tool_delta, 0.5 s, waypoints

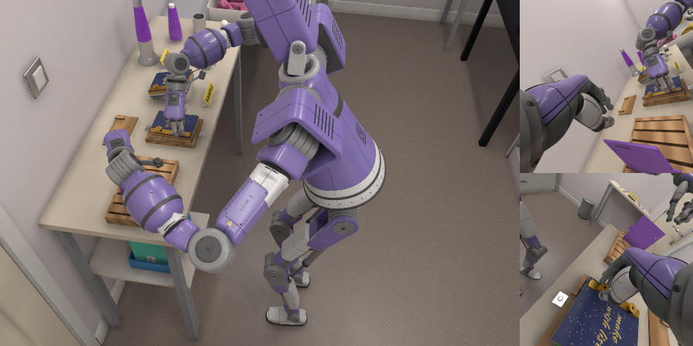R -250 1101 1111, 0 100 1, -11 0 -99, 12, tips 14 32 124, 23 59 125, 6 59 125, -10 43 55. L -365 955 875, -18 89 42, 36 46 -81, 13, tips 15 -33 124, 24 -61 125, 7 -61 125, -10 -40 66. Base. Camera 2012, 1 77 64, 100 -2 0

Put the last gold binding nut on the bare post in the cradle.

R501501501500501604488t501513496i499494497m500494497r500500500 L500500500t500500500i500500500m500501500r500500500 B500500500
